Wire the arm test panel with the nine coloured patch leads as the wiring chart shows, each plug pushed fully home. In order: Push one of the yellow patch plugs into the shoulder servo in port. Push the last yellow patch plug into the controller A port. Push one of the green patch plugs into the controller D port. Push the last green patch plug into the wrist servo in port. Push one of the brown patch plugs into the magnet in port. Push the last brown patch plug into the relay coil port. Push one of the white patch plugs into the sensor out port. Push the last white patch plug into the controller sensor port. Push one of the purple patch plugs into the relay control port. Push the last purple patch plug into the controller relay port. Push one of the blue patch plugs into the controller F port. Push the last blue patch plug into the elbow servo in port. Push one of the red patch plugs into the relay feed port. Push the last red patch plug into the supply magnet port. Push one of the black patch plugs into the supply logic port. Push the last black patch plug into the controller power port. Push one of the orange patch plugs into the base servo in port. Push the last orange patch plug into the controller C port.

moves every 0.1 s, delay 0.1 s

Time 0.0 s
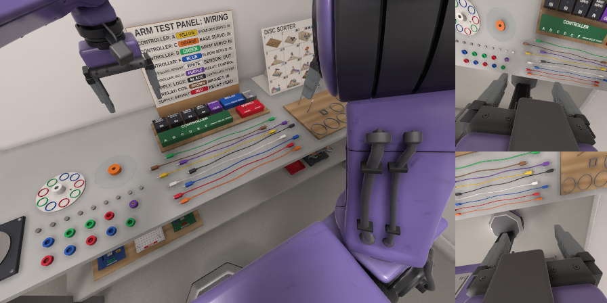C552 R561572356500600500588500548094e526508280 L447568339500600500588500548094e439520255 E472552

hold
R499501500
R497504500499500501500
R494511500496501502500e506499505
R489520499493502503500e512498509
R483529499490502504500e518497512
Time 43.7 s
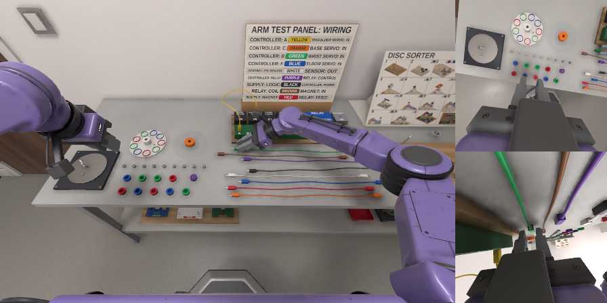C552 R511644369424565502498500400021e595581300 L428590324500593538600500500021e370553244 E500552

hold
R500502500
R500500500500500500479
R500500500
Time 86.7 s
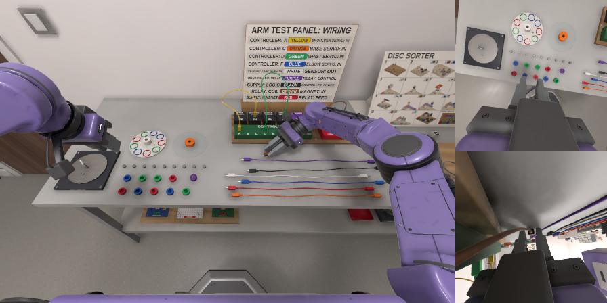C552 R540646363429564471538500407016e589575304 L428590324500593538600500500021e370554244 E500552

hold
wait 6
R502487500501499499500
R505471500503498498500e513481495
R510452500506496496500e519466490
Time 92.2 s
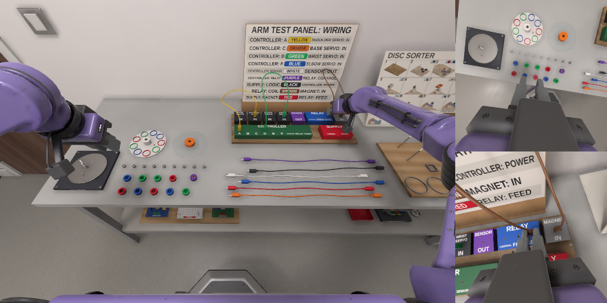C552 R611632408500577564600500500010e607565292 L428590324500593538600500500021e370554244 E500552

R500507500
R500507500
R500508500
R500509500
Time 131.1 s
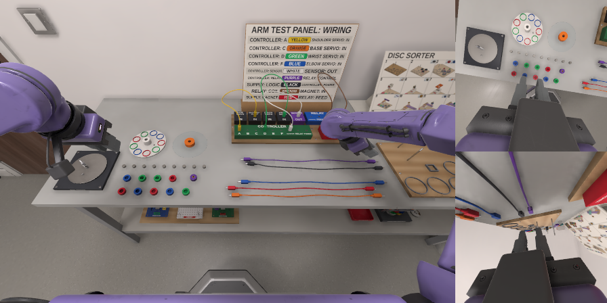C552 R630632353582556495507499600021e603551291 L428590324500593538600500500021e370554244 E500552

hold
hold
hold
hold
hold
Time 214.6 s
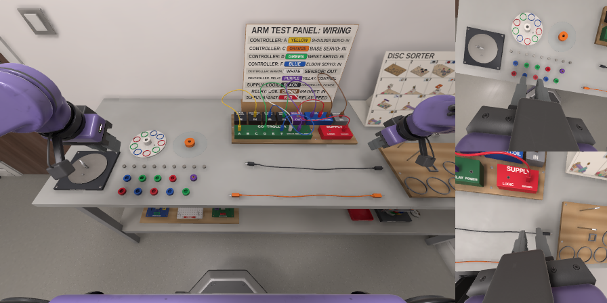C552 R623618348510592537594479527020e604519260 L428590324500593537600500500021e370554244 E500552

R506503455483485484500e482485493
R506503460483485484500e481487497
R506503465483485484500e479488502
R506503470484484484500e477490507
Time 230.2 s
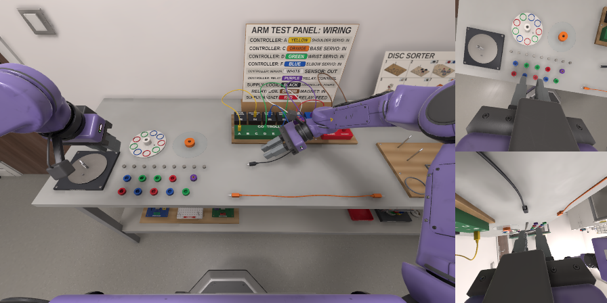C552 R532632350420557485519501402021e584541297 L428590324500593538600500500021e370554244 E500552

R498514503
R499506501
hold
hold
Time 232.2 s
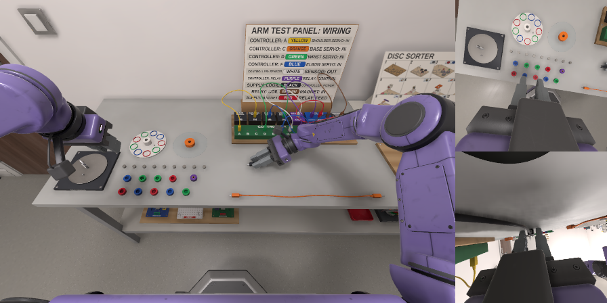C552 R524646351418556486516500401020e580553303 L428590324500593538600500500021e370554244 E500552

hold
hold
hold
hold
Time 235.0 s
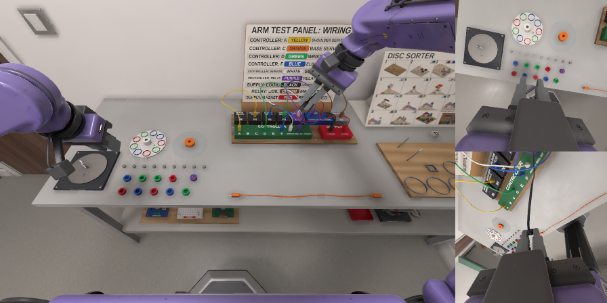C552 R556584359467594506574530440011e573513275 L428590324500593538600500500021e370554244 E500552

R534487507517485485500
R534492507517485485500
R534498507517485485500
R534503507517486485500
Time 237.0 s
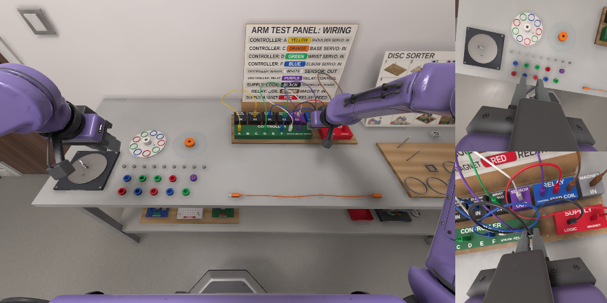C552 R582630384500583556600500500011e578528290 L428590324500593538600500500021e370554244 E500552

hold
hold
hold
hold
hold
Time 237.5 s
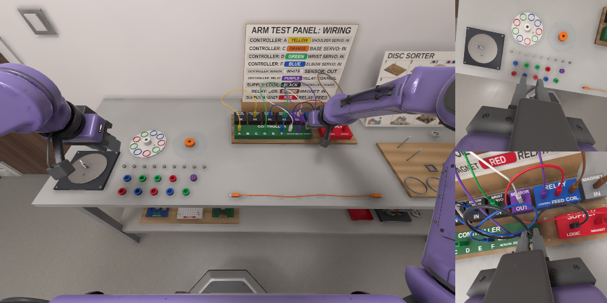C552 R582631386500583556600500500011e578531292 L428590324500593538600500500021e370554244 E500552

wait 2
R500501500
R500503500
R500505500
R500506500
R500507500
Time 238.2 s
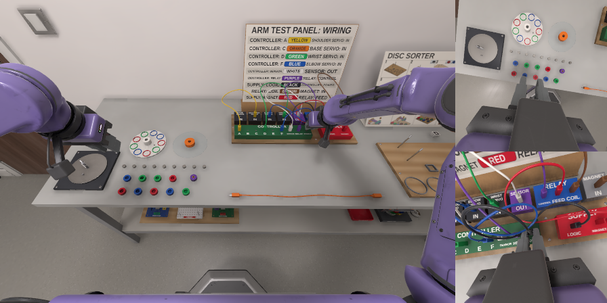C552 R582632386500583556600500500011e578531292 L428590324500593538600500500021e370554244 E500552

R500507500
R500507500
R500507500
R500509500
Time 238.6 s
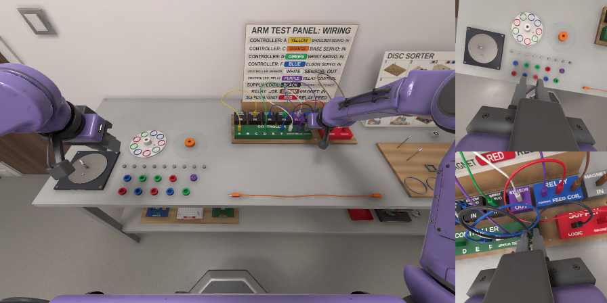C551 R582634386500583556600500500011e579532294 L428590324500593538600500500021e370554245 E500552

R500510500
R500511500
R500512500
R500513501
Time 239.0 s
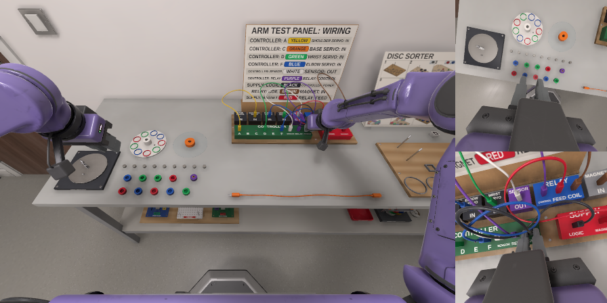C551 R582635387501582557600499500011e579533294 L428590324500593538600500500021e370554245 E500552

R500515501
R500516501
R501502501500500500500
R500502501499500500500
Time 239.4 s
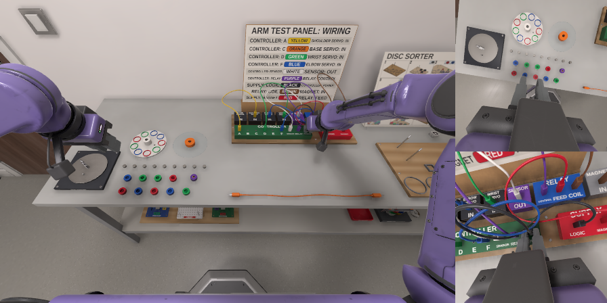C551 R582636387501582557600499500011e579534295 L428590324500593538600500500021e370554245 E500552

L501501503
hold
R500502501
hold
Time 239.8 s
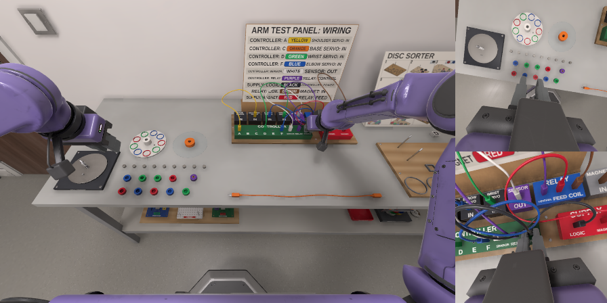C551 R582636386501582557600499500011e578533294 L428590324500593538600500500021e370554245 E500552

R500502501499500500510
R500501500
R500500500
R500498500
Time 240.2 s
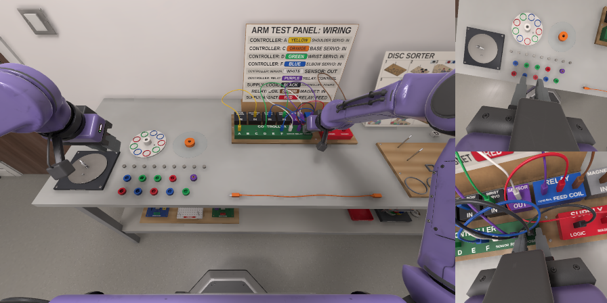C552 R582636386501583556600499500020e578533294 L428590324500593537600500500021e370554244 E500552

hold
hold
R500499500
R500491494
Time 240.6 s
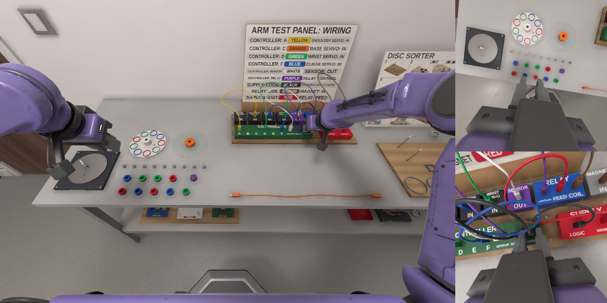C552 R582636386501583556600499500020e578533294 L428590324500593538600500500021e370554244 E500552

R499479485
R497463475499501501500
R495451466498502503500
R490443459495505505500
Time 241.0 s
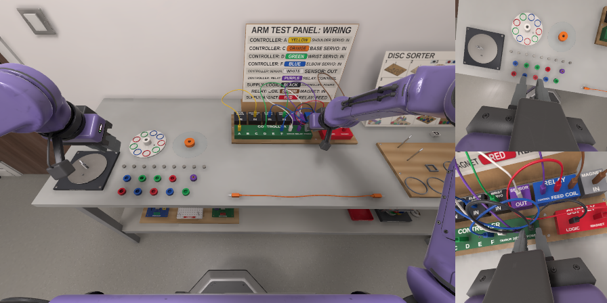C552 R582630382500583556600500499021e578529291 L428590324500593537600500500021e370554244 E500552

R484442454492508508500
R478444450488511511500
R473447448486514514500
R470452448484515515500
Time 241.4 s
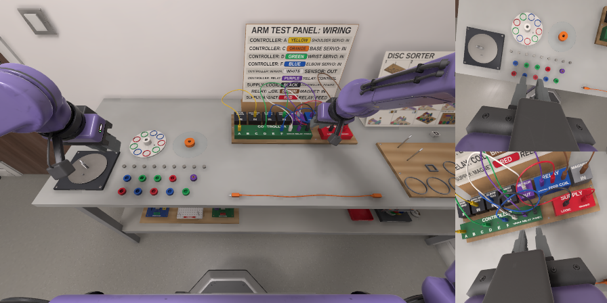C552 R577612369498587550599507491021e576515277 L428590324500593537600500500021e370554244 E500552

R469456449483516516500
R469461451483516517500
R469466453483515517500
R475475464487512513500e508492473
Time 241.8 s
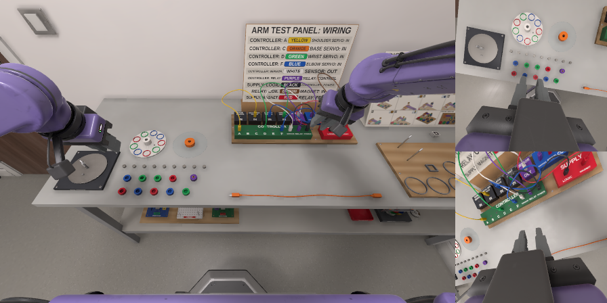C552 R568599354490593536594520473021e571506263 L428590324500593537600500500021e370554244 E500552

R484485477491507508500e525499483
Re540505492
Re548511498
Re551515500
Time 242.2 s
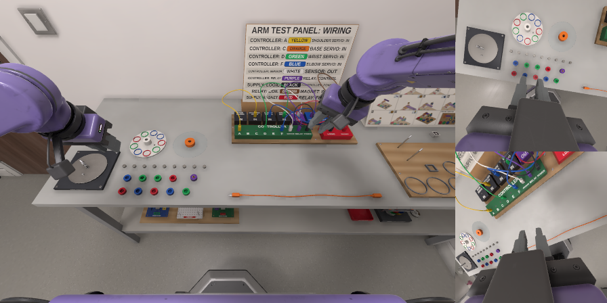C552 R563594346485595529590525464021e576505256 L428590324500593538600500500021e370554244 E500552

Re552519501
Re552523503
Re551527504
Re550531505
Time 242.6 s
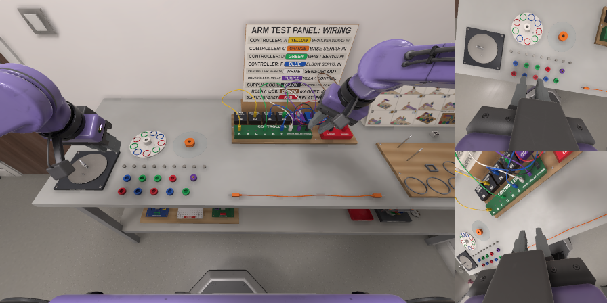C552 R563594346484595528590525464021e591510256 L428590324500593538600500500021e370554244 E500552

Re548535506
Re546539508
Re544542509
Re540545511
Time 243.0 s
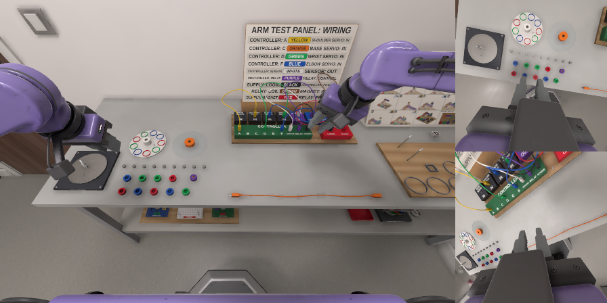C552 R563594346484595528590525464021e606519258 L428590324500593538600500500021e370554244 E500552

Re536547512
Re531547512
Re526547513
R498498497499502502500e521541510
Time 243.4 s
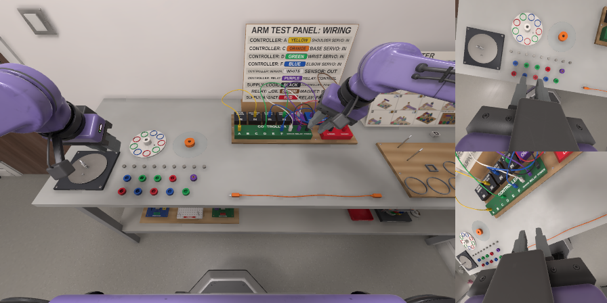C552 R563594346484595528590525464021e617533261 L428590324500593538600500500021e370554244 E500552

R490491487495506506500e513526505
R481486476490511510500e506510499
R474483468487514514500
R469484465485515515500
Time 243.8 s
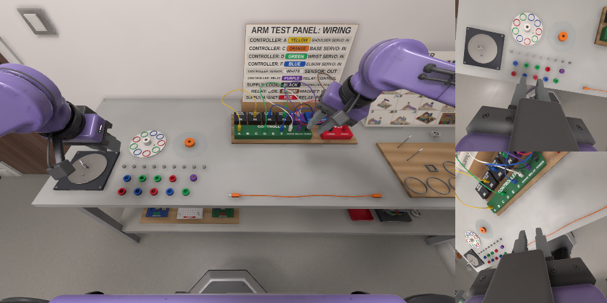C552 R560592342481595524585529457021e622542263 L428590324500593537600500500021e370554244 E500552

R468488466484515516500
R468492469483515516500
R468498472483516517500
R468503474483516517500
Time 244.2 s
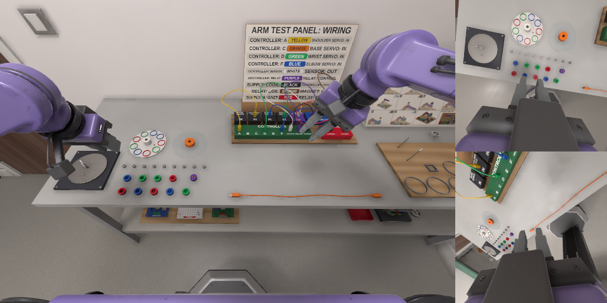C552 R551588333468594513572533439021e622541261 L428590324500593538600500500021e370554244 E500552

R468508477483516517500
R469513479484516516500
R469518482484516516500e505512504
R469523484484516516500
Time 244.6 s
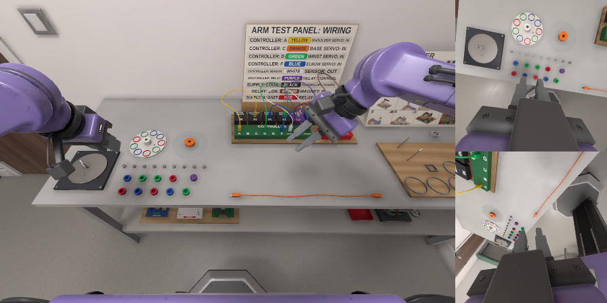C552 R541590326454589504555532423021e623541261 L428590324500593538600500500021e370554244 E500552

R469527487484516517500
R469531489484516517500
R469535490484516517500
R469539492484516517500
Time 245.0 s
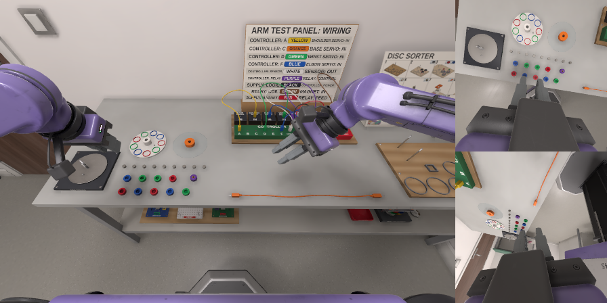C552 R532599322440580498536525410021e624546263 L428590324500593538600500500021e370554244 E500552

R469544493484516516500
R470548494485516516500
R470554495485515516500
R472557495486515515500
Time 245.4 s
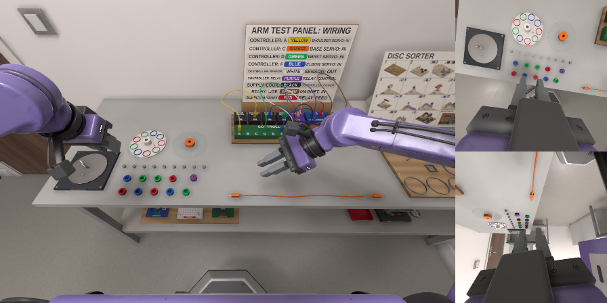C552 R523612319428569497517514402021e623550268 L428590324500593538600500500021e370554244 E500552

R476558496488513513500
R482555498491510510500
R488548499494507507500
R493538499
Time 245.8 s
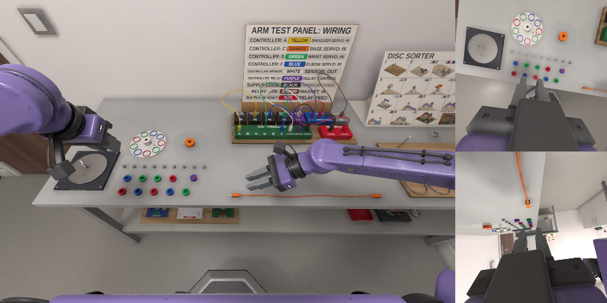C552 R515628318419558498504502400021e622558275 L428590324500593538600500500021e370554244 E500552

R497525499
R499513500500501501500
R499505500
hold
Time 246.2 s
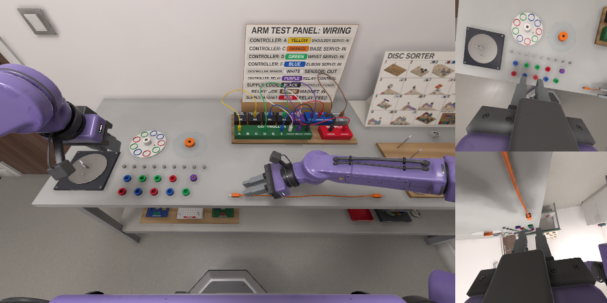C552 R514636318417556499501500400021e621564278 L428590324500593538600500500021e370554244 E500552

hold
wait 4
R493504500
R486509501500501500500
R481515501
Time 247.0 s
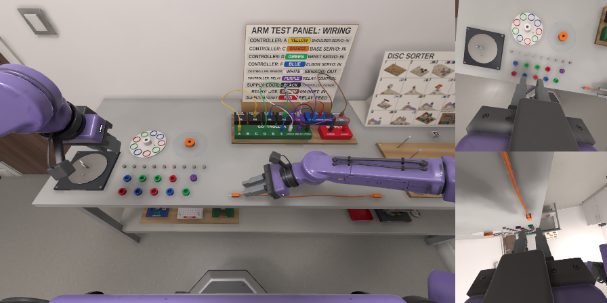C552 R513637318417556499501500400021e620565279 L428590324500593538600500500021e370554244 E500552

R482519501
R486520501
R492520500
R496517500
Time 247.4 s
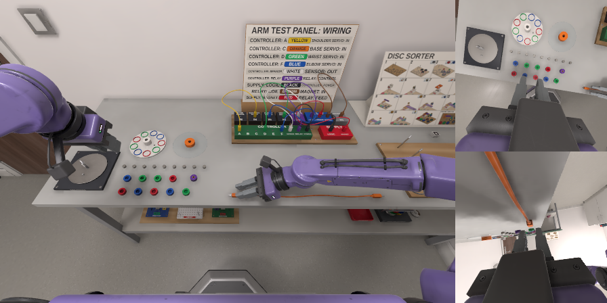C552 R508642318417556500501500400021e617567284 L428590324500593538600500500021e370554244 E500552

R499513499
hold
R500504500
hold
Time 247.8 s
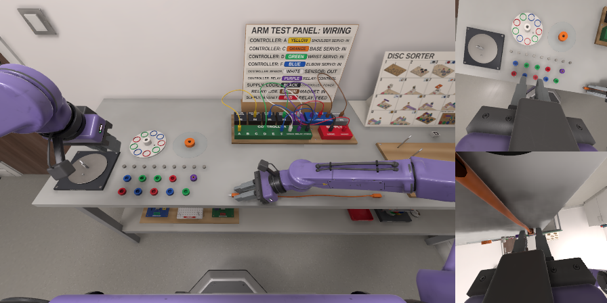C552 R507646318417556500500500400021e615570285 L428590324500593538600500500021e370554244 E500552

R500501500500500500479
hold
hold
hold
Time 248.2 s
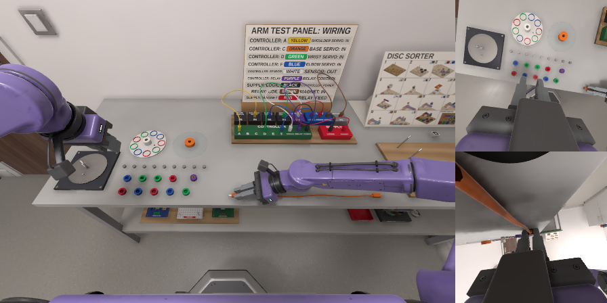C552 R507646318417556500500500400011e615570286 L428590324500593538600500500021e370554244 E500552

hold
R500501501
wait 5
R500486501500500499500e502491497
R501471501501499498500
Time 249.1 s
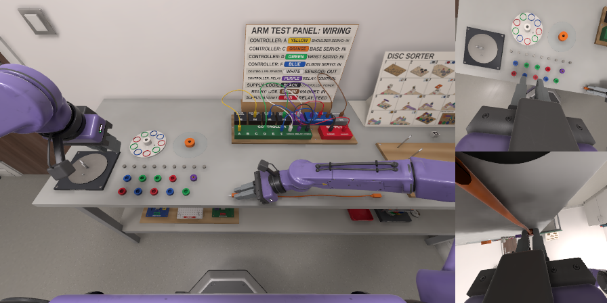C552 R507646318417556500500500400011e615570285 L428590324500593538600500500021e370554244 E500552

R502450502504496496500
R503438502507493493500
R505436504511489489500
R506440506513486486500
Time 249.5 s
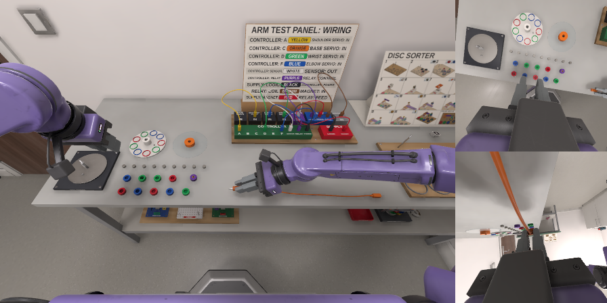C552 R508632319419559499504504400011e616561283 L428590324500593538600500500021e370554244 E500552

R507449510514485484500e487451491
R507455514515484484500
R507461519516484483500
R506464523516483483500
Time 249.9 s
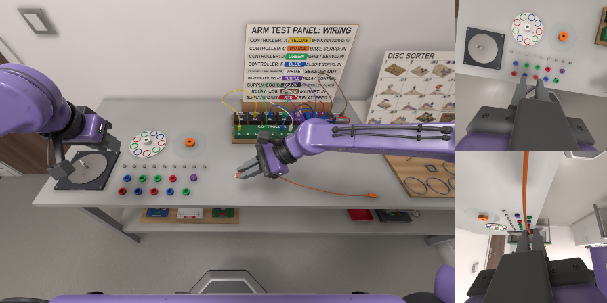C552 R510617322430571497521517404011e613546280 L428590324500593538600500500021e370554244 E500552

R504468528516484483500
R501470531516484484500
R500475535516484484500
R499481537516484484500
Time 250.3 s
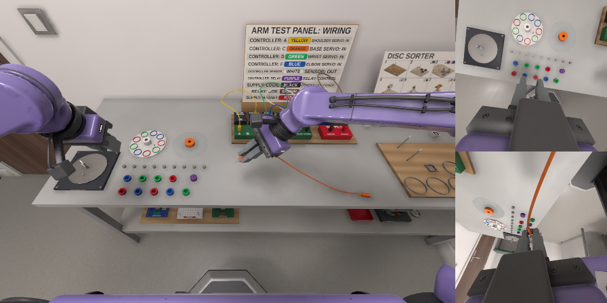C552 R511607330443582499540527413011e606536281 L428590324500593538600500500021e370554244 E500552

R500489539516484484500e468489515
R500496541516484483500e468493517
R500502542516484484500
R501505543517484484500
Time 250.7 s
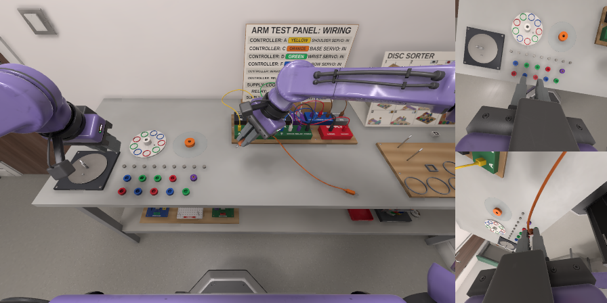C552 R511603342457590505559532426011e597532285 L428590324500593538600500500021e370554244 E500552

R502509543517484484500
R502512543517484484500
R502514544517484483500
R503517544517484483500e471509517
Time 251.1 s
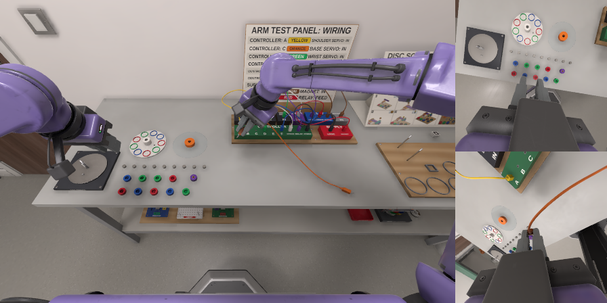C552 R511606355471595514576532443011e587532290 L428590324500593538600500500021e370554244 E500552

R503518545517484484500
R503520545517484484500
R504521547517484484500
R504522548517484484500
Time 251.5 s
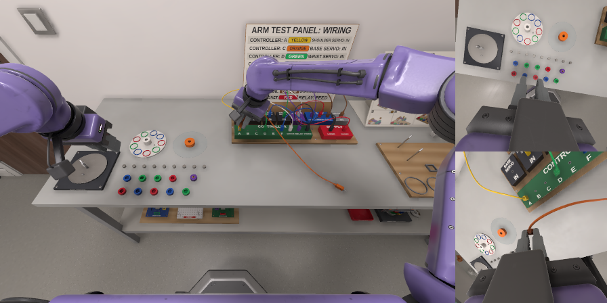C552 R512611368484595527589526462011e578534295 L428590324500593538600500500021e370554244 E500552

R504524550517484484500
R504525552517484484500e473525517
R504527555517484484500e474532518
R504529558516485484500
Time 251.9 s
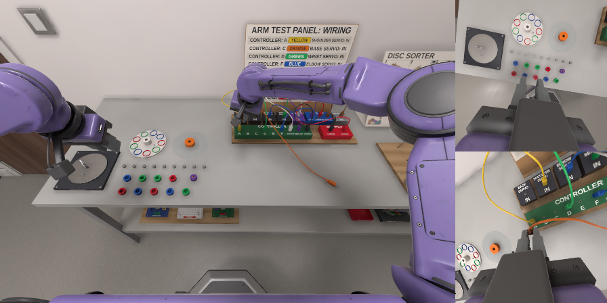C552 R513618383493591540597515481011e570540300 L428590324500593538600500500021e370554244 E500552

R505529558515486486500
R504528555512489489500
R503523548509492492500
R502519539506495495500
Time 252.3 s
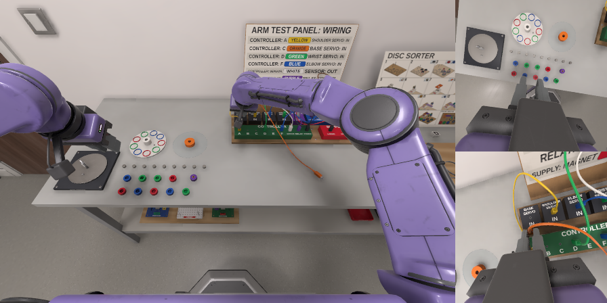C552 R514626400500585552600503496011e561552305 L428590324500593538600500500021e370554244 E500552

R502512526504497497500
hold
hold
hold
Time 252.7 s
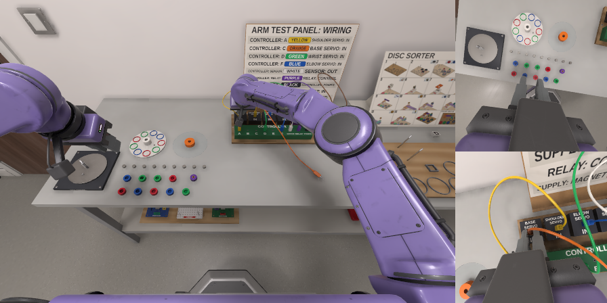C552 R514630408501583556600500500011e555562307 L428590324500593538600500500021e370554244 E500552

R500501500
hold
hold
hold
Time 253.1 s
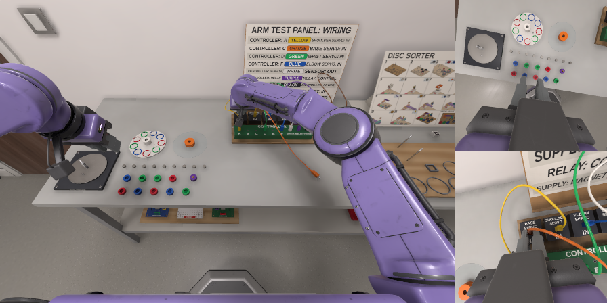C552 R514631408501583556600499500011e554563307 L428590324500593538600500500021e370554244 E500552

hold
hold
hold
hold
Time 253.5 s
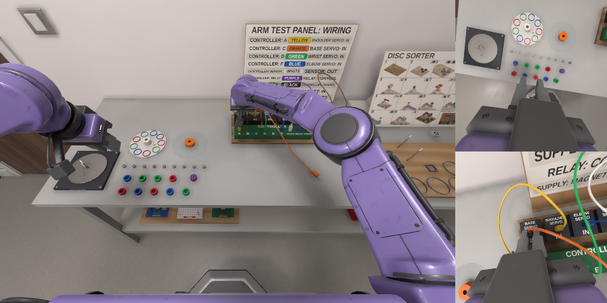C552 R514631408501583556600500500011e554563307 L428590324500593538600500500021e370554244 E500552

hold
R500501500
R500503499
R500505499
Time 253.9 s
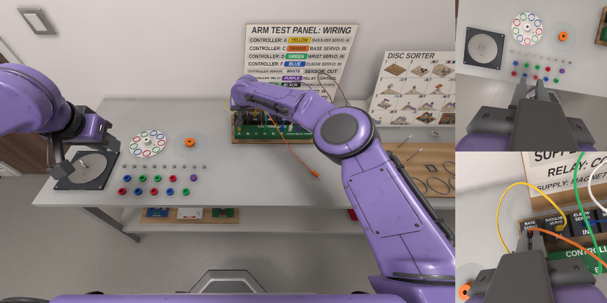C552 R514631408501583556600500500011e554563307 L428590324500593538600500500021e370554244 E500552

R500507499
R500507500
R500507500
R500507500
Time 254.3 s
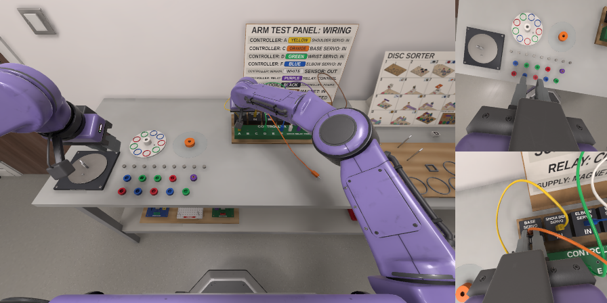C552 R514633408500583556600500500011e554564307 L428590324500593538600500500021e370554244 E500552

R500508500
R500509500
R500510500
R500511500
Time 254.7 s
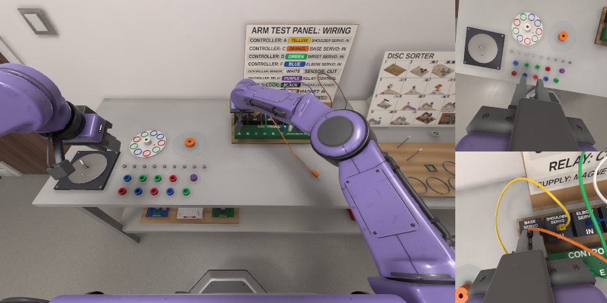C551 R514634408501583556600500500011e554564308 L428590324500593538600500500021e370554245 E500552

R501511500
R501513500
R501514500
R501516500
